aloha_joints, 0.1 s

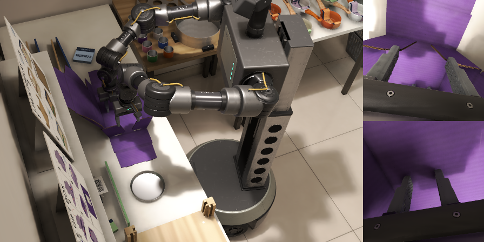R joints 85 5 -104 59 -70 8 44, 601 -65 16, -3 13 -99, -98 -21 0, 37. L joints 102 7 -115 88 -67 13 94, 539 78 100, 0 0 -100, 98 22 0, 75. Torso joints 713. Base. Camera 580 1294 1675, -13 -60 -79, -99 14 6
[1.779, 0.121, -2.005, 1.536, -1.171, 0.223, 1.635, 0.68, 1.478, 0.082, -1.813, 1.031, -1.217, 0.146, 0.763, 0.33, 0.713, 0.000, 0.000, 0.000]

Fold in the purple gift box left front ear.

[1.759, 0.111, -2.016, 1.508, -1.163, 0.218, 1.620, 0.58, 1.453, 0.071, -1.829, 0.994, -1.193, 0.152, 0.737, 0.34, 0.711, 0.000, 0.000, 0.000]
